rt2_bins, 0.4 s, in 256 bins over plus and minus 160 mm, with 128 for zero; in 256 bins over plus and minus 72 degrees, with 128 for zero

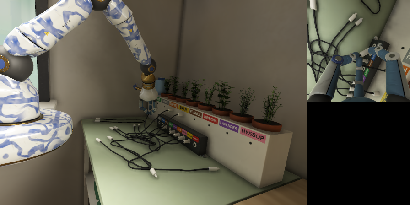R 593 133 115, 25 34 -91, 97 -10 23, 18, tips 0 -8 146, 31 18 147, -7 5 145. Base. Camera 214 -677 321, 44 88 -17, 90 -43 8

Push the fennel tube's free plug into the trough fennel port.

0 137 62 148 134 124 72 249 128 128 128 128 128 128 128 128 128 128 128 128
